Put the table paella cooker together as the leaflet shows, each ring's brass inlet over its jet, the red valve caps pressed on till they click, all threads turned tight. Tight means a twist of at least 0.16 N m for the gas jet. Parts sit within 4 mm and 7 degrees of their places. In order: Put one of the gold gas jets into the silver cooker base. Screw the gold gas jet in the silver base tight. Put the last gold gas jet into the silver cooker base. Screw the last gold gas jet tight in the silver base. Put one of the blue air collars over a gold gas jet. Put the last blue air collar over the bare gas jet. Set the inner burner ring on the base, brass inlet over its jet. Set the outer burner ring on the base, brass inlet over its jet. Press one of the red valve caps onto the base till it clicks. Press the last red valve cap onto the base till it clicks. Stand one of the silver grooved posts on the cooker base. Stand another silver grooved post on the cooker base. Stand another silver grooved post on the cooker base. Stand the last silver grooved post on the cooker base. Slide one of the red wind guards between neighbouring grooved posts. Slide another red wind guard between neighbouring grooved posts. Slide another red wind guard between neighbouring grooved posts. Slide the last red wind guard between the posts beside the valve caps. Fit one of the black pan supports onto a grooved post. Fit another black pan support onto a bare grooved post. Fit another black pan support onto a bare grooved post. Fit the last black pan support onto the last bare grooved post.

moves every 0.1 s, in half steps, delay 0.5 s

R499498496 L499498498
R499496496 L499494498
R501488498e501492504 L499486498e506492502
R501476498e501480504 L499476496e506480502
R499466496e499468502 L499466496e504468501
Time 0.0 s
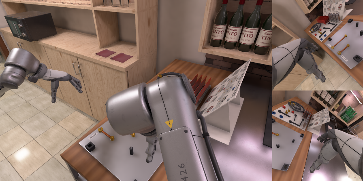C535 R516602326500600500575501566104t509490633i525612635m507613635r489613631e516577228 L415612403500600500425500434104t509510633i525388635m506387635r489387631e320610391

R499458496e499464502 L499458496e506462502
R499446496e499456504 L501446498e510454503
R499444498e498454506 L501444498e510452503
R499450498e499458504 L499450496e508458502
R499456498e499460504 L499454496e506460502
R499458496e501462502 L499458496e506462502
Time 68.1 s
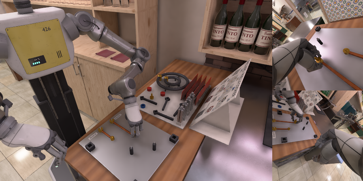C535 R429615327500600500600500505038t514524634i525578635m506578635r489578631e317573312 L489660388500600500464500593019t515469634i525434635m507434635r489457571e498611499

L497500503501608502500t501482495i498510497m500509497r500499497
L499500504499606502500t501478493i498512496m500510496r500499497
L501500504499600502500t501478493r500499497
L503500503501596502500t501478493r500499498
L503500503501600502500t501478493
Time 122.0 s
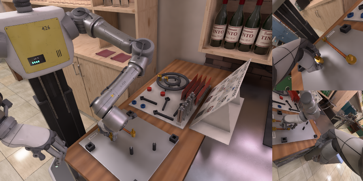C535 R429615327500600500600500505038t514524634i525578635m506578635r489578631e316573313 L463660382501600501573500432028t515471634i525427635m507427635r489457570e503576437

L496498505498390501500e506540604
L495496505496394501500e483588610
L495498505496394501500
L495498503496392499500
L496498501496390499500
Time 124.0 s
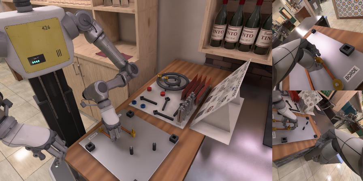C535 R429615327500600500600500505038t514524634i525578635m506578635r489578631e317573313 L463660383499600500441499581028t515471634i525427635m507427635r489457571e480628484

Lm500500499
Lt500500501i500504500m500499499
Li500504500
Li500504500
Lt501495499i500501500m500501500
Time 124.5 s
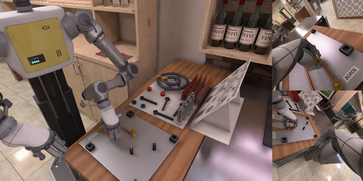C535 R429615327500600500600500505038t514524634i525578635m506578635r489578631e317573313 L463660383500600500441499581021t515468635i525431635m507432636r489457571e480628484

Lt501493498i500502499m500502500r500500497
Lt501494498
L501498502500516500500t501493498i499504498m500504499r500500497
L501498502500556500500t501492498i499505498r500500497
L501498502500592500500t501491498i499505499m500505499r500500497e595414531
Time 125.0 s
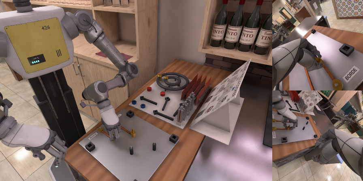C535 R429615327500600500600500505038t514524634i525578635m506578635r489578631e316573313 L463660383500600500441500581020t515470635i526436636m507432635r489457571e480628484

L501498502499608502500t501489498i499505499r500500497
L501498502499610502500t501488497i499505499m500505498r500499497
L501498502499610504500t501486497r500499497
L502498501499610504500t501486496i499505498
L504498501499608504500t501487496r500499498
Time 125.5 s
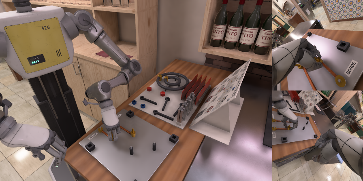C535 R429615327500600500600500505038t514524634i525578635m506578635r489578631e317573313 L463660383500600501463499593017t516468634i526436635m507434635r489456566e484625486

L504498499501606502500t501487496
L504498499501604502500t501487496r500499499e516416394
L503498497501604502500t501488497i499506498r500499499
L501496496501608502500t500489497i499507498m499506498
L499496498501610502500t500489497
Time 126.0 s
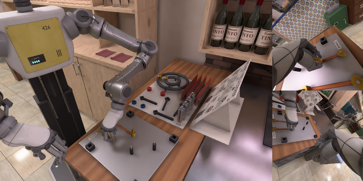C535 R429615327500600500600500505038t514524634i525578635m506578635r489578631e317573313 L462660383501600501556499583016t515468635i525437635m507434635r489455562e508594483

L497498497501612502500t500489497e460506393
L497498497502612501500t500489497
L497498497501612498500t500489497e452494397
L497498497501612498500t500489497
L494498498502612499500t500489497m500507497e450490413
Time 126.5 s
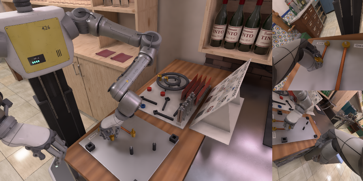C535 R429615327500600500600500505038t514524634i525578635m506578635r489578631e317573313 L463660383501600500600499505016t516467634i526435635m507433635r489454560e512576460

L494498498502612499500t500489497
L494498498501610498500t500489497
L494498500500600500500t500489497e468486451
L494498500500564500500t500489498
L496498501501526498500t500489498
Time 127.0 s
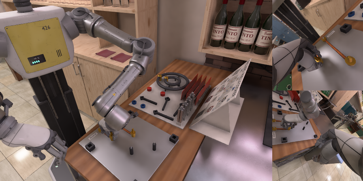C535 R429615327500600500600500505038t514524634i525578635m506578635r489578631e317573313 L463660383500600500560500420016t516467634i526435635m506433635r489454560e503576437

L496498501t500489497
L496498501500502500500t500489497
Lt500490497
Lt500490497i498508498
L499498502t500490497
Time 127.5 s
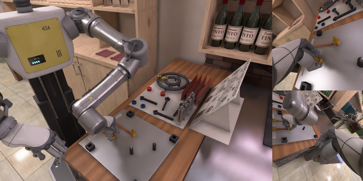C535 R429615327500600500600500505038t514524634i525578635m506578635r489578631e316573313 L463660383500600500489500401016t516466634i526435635m506433635r489454560e495572424

Lt500490497
Lt500490497
Lt500489497
L499498502t500489497
Lt499489497
Lt499490497
Lt499490497
Lt499491498i499507498m500507497
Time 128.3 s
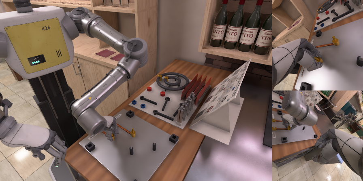C535 R429615327500600500600500505038t514524634i525578635m506578635r489578631e316573313 L463660383500600501487501401016t516467634i526436636m506433635r489454560e495572424

Lt500496499i499503499m500503499
Lt500499500i500499500m500499500
Lt500501500
Li500499500m500499500
Lt500501500
Lt500502500i500498500m500498500
Lt499504500i500494500m500495500r500501502
Li499492499r500502505
Lt500501500i499495500m500498500r500501506
L501500504500498500500i500499500r500501506
L499500504500468500500r500501506
L495498503500426500500
L498498501500400500500
L499498502500390500500e531512551
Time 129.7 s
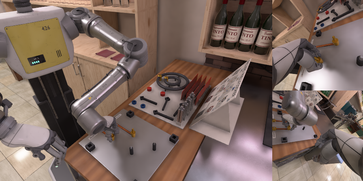C535 R429615327500600500600500505038t514524634i525578635m506578635r489578631e316573313 L463660383500600501487501401028t515472634i526428636m506427636r489455563e495572424

L501498502500390500500
L501498504500390500500
L501498504498390501500e544508585
L501498504498388501500
L501498502498388501500
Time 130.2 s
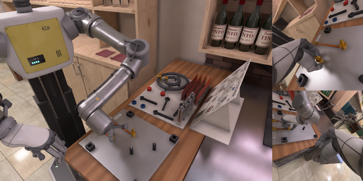C535 R429615327500600500600500505038t514524634i525578635m506578635r489578631e316573313 L463660383500600501529501404028t515471634i526427636m506427636r489457571e498575429

L501498504498388501500e535498597
L503498505498390499500
L501500504498392499500e520506591
L495498503498394501500e497568607
L493498504495394503500e470622620
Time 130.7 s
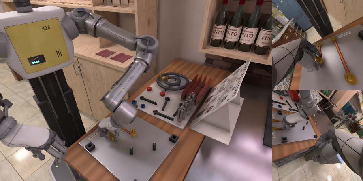C535 R429615327500600500600500505038t514524634i525578635m506578635r489578631e316573313 L463660383501600501595499470028t515471634i526427636m506427636r489457571e508576448

L496498505496390501500
L499498504496390499500
L498498501497388497500
L498500499497388495500
L498500499497386495500
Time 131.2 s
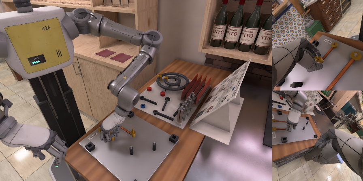C535 R429615327500600500600500505038t514524634i525578635m506578635r489578631e316573313 L463660383501600503579498561028t515471634i526427636m506427636r489457571e514580472

L498498501499388496500
L497498503499416496500
L496498501499458496500
hold
L501498502501498498500
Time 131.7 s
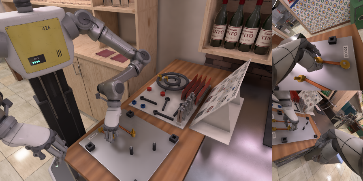C535 R429615327500600500600500505038t514524634i525578635m506578635r489578631e316573313 L463660383499600502496498600028t515471634i526427636m506427636r489457571e496614489

Lt500499500i500502500m500501500
Lt501496500i500505500m500504500
Lt501495500i500506500m500505500
Lt501495500i500507500m500506500
Lt500500499i500507500m500506500
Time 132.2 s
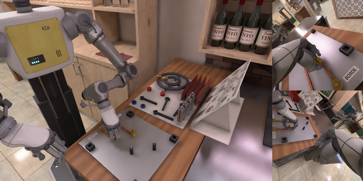C535 R429615327500600500600500505038t514524634i525578635m506578635r489578631e317573313 L463660383500600500441499581028t515471634i526427636m506427636r489457571e478630485

Li500507500m500506500
L499500502t501494499i499503499m500501499
Lt501488498i499503498m500502498r500500498
Lt502483496i498504497m500503497r500500497
L499498504500526500500t502485497i499506498m500505498r500500497
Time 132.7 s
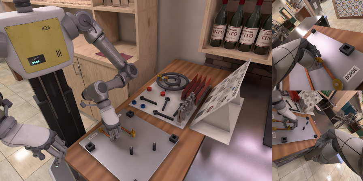C535 R429615327500600500600500505038t514524634i525578635m506578635r489578631e317573313 L463660383500600501441499581020t515469635i526433636m506432636r489457571e478630484

L501498502498570499500t501487497r500500497
L503498503498600499500t501488497i499507498m500506498r500500497
L503498503499610502500t501487497r500500497e611384519
L503498503499610502500t501487497r500499497
L504498501499610502500t501487497r500499497
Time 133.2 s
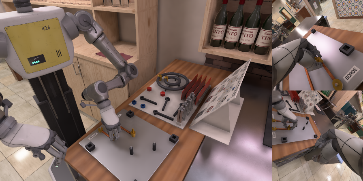C535 R429615327500600500600500505038t514524634i525578635m506578635r489578631e317573313 L463660383500600501441499581017t516467634i526435636m507433635r489456569e478630484

L504498501499610502500t501487496r500499497
L504498501501608502500t501487496
L504498499501604502500t501487496r500499498e537388398
L504498499501606502500t501488497
L502498501501610502500t501489497r499498499
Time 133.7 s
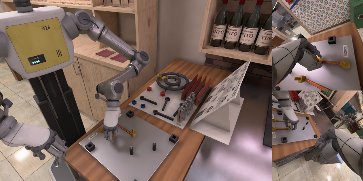C535 R429615327500600500600500505038t514524634i525578635m506578635r489578631e317573313 L463660383502600501517499599017t516467635i526435636m507434635r489456564e500608489

L500498500503612503500t501489497
L500498500504612501500
L498498499502612501500
L498498499502612499500e455496394
L498498501502612499500
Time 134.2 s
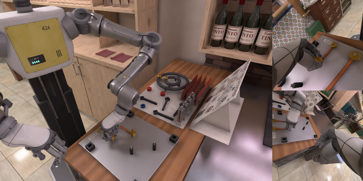C535 R429615327500600500600500505038t514524634i525578635m506578635r489578631e317573313 L463660383502600500589499545017t516466634i526434636m507433635r489455561e513579469

L498498501502612499500t501489497e452488407
L498498501502612499500t501489497
L498498501501612498500t501488497
L498498501501610498500t501488497e464486444
L499498504501588498500t501488497
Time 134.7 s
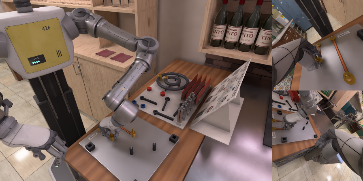C535 R429615327500600500600500505038t514524634i525578635m506578635r489578631e317573313 L463660383500600499587500451017t516466634i526434636m507433636r488453560e506578445

L497498503501546496500t501488497
L497498503501514498500t501488497
Lt501488497
Lt501488497
Lt500494499i499503499m500503499
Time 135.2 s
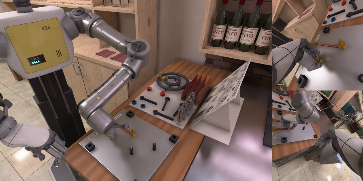C535 R429615327500600500600500505038t514524634i525578635m506578635r489578631e316573313 L463660383499600499508499400017t516467634i526435636m507433635r488453560e497575428

Lt500499500i500499500m500501500
Lt500501500m500499500
hold
Lt500501500i500499500m500499500
Lm500499500
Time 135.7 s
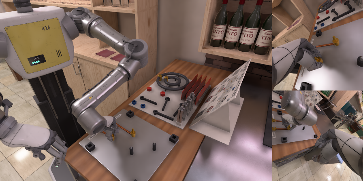C535 R429615327500600500600500505038t514524634i525578635m506578635r489578631e316573313 L463660383500600500488500401017t516467635i526435636m507433636r488453560e495574425

L501498502t499504500i500495500m500495500
Lt499504499i499494499r500502505
Lt500502499r500501505
Li500498500r501501506
L499498502500478500500t500499500r501501505
L499500502500438500500i500501500r500501505
L501500502500406500500r500502504
L501500504500394500500e530512548
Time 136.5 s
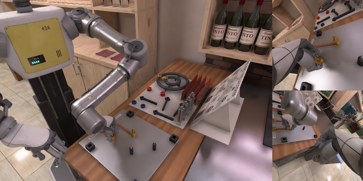C535 R429615327500600500600500505038t514524634i525578635m506578635r489578631e316573313 L463660383500600500488500401028t515472635i526429636m507428636r488454561e495574425

L503498505498392499500
L501498504498392501500
L501498504498392501500e540512580
L501498504499392502500
L501498502498392501500
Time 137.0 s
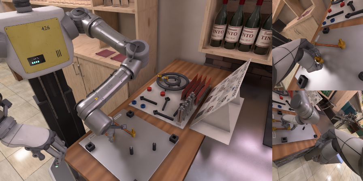C535 R429615327500600500600500505038t514524634i525578635m506578635r489578631e316573313 L463660383501600500524500403029t515472634i526427635m507427636r489456570e497576429

L501500502498392501500e535504597
L501498504496392501500
L501498504496392501500
L499500504496392501500
L497498503495396503500
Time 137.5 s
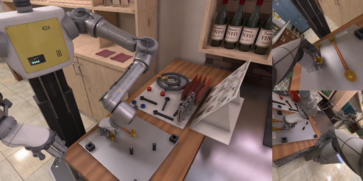C535 R429615327500600500600500505038t514524634i525578635m506578635r489578631e316573313 L463660383502600501593499463028t515472634i526427635m507427636r489457571e507578447

L493498504495398503500
L495498505496396501500e447630591
L495498503496392499500
L498498501497390497500
L498498501497392497500
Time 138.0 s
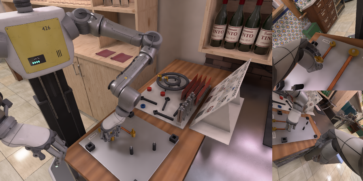C535 R429615327500600500600500505038t514524634i525578635m506578635r489578631e316573313 L464661383502600502584497554028t515472634i526427635m507427636r489457571e514579470

L498500501497392497500
L498500501497410497500
L498498501499450496500
hold
hold
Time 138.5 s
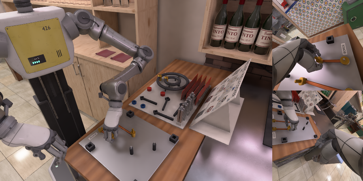C535 R429615327500600500600500505038t514524634i525578635m506578635r489578631e316573313 L463660383499600502508498600028t515472634i526427635m507427636r489457571e500608489

hold
Lt500497500i500503500m500504499
Lt501495500i500505500m500506499
hold
Lt501496500i500505500m500504500
